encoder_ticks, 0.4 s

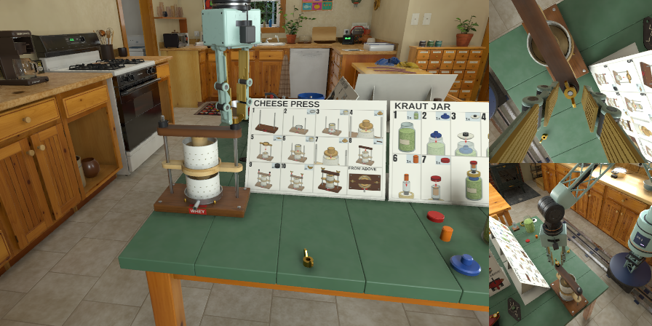R joints 8 44 80 0 56 117, 925 -125 279, 0 0 -100, 82 -58 0, 44. Torso joints 144. Base. Camera 132 -280 491, 90 15 -40, 16 -99 -2
2139,2554,2954,2049,2681,3380,44,144,0,0,2048

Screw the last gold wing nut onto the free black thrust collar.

2167,2530,2959,2053,2703,3376,44,144,0,0,2048
